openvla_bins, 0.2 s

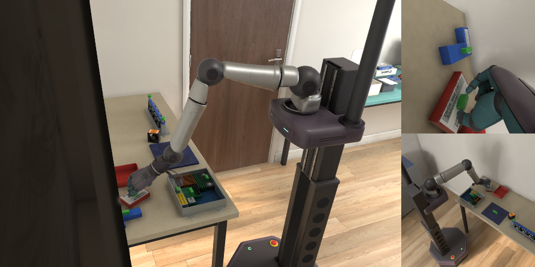R -267 239 1379, -46 51 73, -66 36 -66, 22, tips 15 21 124, 15 73 125, 6 43 74, -10 40 66, -21 39 59. Base. Camera 1801, 3 -86 -50

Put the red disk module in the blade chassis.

127 129 129 128 128 128 58 128 128 128 128 128 128 128 128 128 128 128 128 128 128 128 128 128 128
